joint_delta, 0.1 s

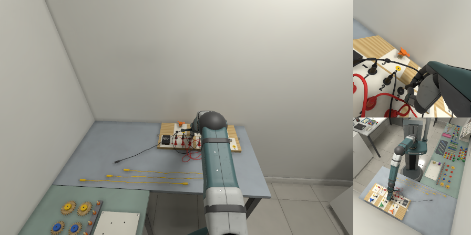R joints 22 66 73 3 8, 725 -251 54, 7 6 -100, 88 -48 3, 0, tips 17 35 107, 18 56 109, 7 45 63. Torso joints 710. Base. Camera 20 141 873, 72 -29 -63, -37 -93 0

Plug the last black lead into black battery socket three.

R503502499504547501t504527480i507474478m500500500 B500500500
